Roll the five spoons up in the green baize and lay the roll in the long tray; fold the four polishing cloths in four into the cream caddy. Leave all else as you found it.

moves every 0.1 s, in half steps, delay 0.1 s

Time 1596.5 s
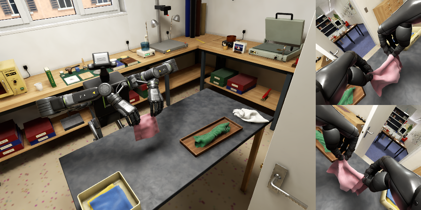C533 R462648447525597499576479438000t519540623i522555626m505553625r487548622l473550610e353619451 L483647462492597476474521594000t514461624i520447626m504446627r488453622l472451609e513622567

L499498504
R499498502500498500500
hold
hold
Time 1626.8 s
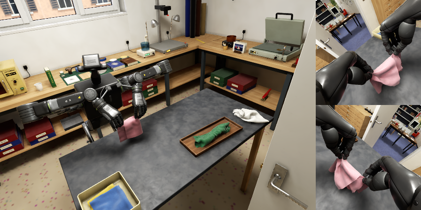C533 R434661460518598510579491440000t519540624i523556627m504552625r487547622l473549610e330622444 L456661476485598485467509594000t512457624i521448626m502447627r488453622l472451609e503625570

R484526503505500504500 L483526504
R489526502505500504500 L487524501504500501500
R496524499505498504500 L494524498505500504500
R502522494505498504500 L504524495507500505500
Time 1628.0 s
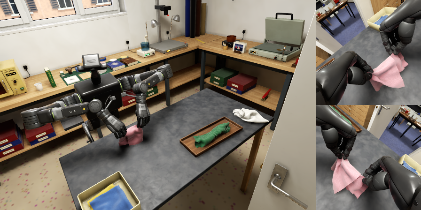C533 R439676456510597522580505440000t519540624i523556627m504552625r487547622l473549610e338629441 L461676472477597498467494594000t512457624i521447626m502447627r488453622l472451609e505632565

R525522486510502508500 L526522486508500507500
R525522486510500508500 L525522486508500507500
R525524484511500506500 L525522484511500506500
R525524484511500506500 L525524484511500506500
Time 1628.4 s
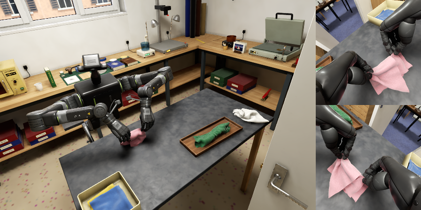C533 R444681453504596528580514441000t519540624i523556627m504552625r487547622l473549610e344632440 L466681469472596504468487594000t512457624i521447626m502447627r488453622l472451609e505636562

R523522483511500506500 L525524484510500508500
R523522483510500508500 L523522483510500508500
R523524483510500508500 L523522483512500509500
R522524482510500508500 L522524482512500509500
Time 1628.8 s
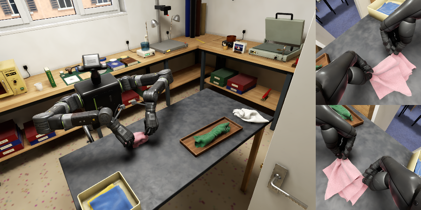C533 R448685450500594535579521442000t519540624i523556627m504552625r487547622l473549610e349635440 L470685466467594510469479593000t512457624i521447626m502447627r488453622l472451609e505638559

R522524482512500509500 L522524482512498509500
R522522481512502509500 L522522482511500506500e490510469
R522520482510502508500 L522520482511500506500
R517520483509500505500 L519520484509500505500
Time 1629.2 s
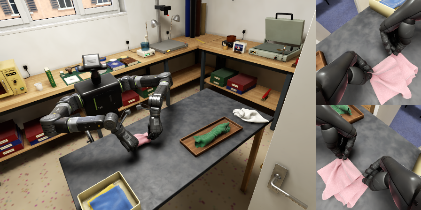C533 R453690446495591542577530444000t519540624i523556627m504552625r487547622l473549610e356639440 L474690463462591518470470591000t512457624i521447626m502447627r488453622l472451609e504641554

R514516486507500505500e532512506 L516518487509500505500
R513516488507500505500e534510506 L513514488507500505500
R512512490507500505500 L511512489507500505500
R510512491505500504500 L510510491505500504500
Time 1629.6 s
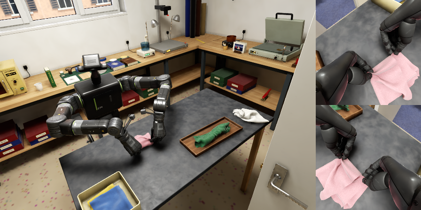C533 R456694443491587548575537446000t519540624i523556627m504552625r487547622l473549610e363642441 L478694459458588524472463588000t512457624i521447626m502447627r488453622l472451609e501645548

R507506492 L507506492
R503502497502500501500 L504502495502498501500
R500500500
hold
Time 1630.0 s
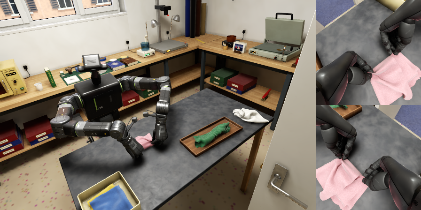C533 R458696442489586550575540447000t519540624i523556627m504552625r487547622l473549610e366644442 L480696458456586525472460587000t512457624i521447626m502447627r488453622l472451609e501645546

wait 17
Rt501532483i496477490l499500500 Lt504485494i499513495m502508496
Rt500521490i497486494m500498497r500506500l499505500 Lt504493497i500506498m502502498r499494501l499495501
Rt498501498i498502499m500509500r499513500l498513501 Lt503507500i500494500m501492499r500489500l499485501
Rt497487500i500510498m500514500r500516500l499519500 Lt502516501i500486500m501487500r499478502l500483500
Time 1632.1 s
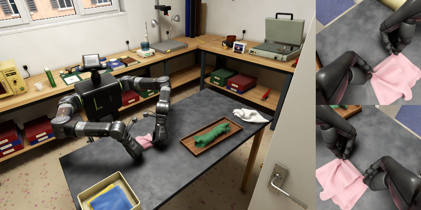C533 R458696442490586550575540447000t518540624i522556627m504553625r487549622l472551610e366644442 L480696458456586525472460587000t513457624i522447626m503446626r487450622l471449610e501645546

Rt497484501i499512499m500514501r500516500l500514500 Lt502517501i499484500m500486499r500485500
Ri500511499r501510500l501507499 Lt501513500i500487498
Rt500494501i500505500m500504500l501504499 Lt500505500i500496499m500497499r501498499l501495499
Rt500499500i500501500 Lt500501500
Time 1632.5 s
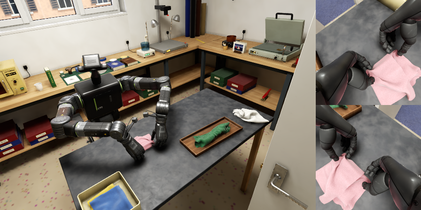C533 R458696442490586550575540447025t515527624i521567625m504567626r487566622l472567610e366644442 L480696458456586525472460587025t515473624i521432626m504433625r487433622l472434610e501645546

hold
Ri500499500 Lt500499500i500501500l500499500
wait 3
R498496499 L500496500
R500492496 L503492499
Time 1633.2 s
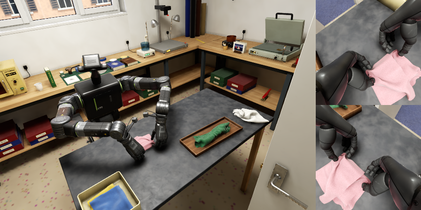C533 R458696442490586550575540447027t515526624i521568625m504568625r488568622l473570609e366644442 L480696458456586525472460587026t515474624i521433625m504432625r488433622l472430609e501645546

R500486494496500499500 L506486496496502499500
R501480492495500496500 L506480496495502496500
R499472491491500495500 L508472497491500495500
R493466489488500491500 L508466501486500491500
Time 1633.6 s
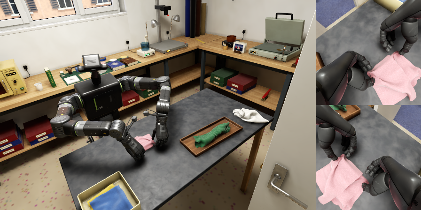C533 R458694440491587548575538446027t515526624i521568625m504568625r488568622l473570609e366643442 L481693457458587524472462588026t515474624i521433625m504432625r488433622l472430609e500645546

R486458491483500487500 L506458507483500487500
R479452494480500484500 L502456511480498484500e511472534
R468452494483502483500 L494458515481496482500
R457456495486506480500 L489466519483496483500
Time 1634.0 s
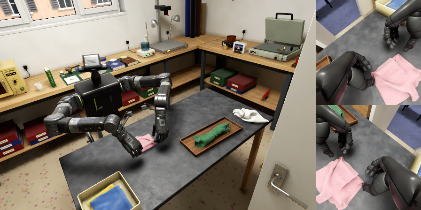C533 R456686438499593538578524443027t515526624i521568625m504568625r488568622l473570609e359639441 L483686457465593513468476592026t515474624i521433625m504432625r488433622l472430609e502641551

R446460495491508479500e418484491 L480476520486494482500
R438464496495508479500e407492493 L473484522488490481500
R433464496498508478500e403500496 L470488523490488481500
R431466495498508478500e404504500 L469490525492488482500
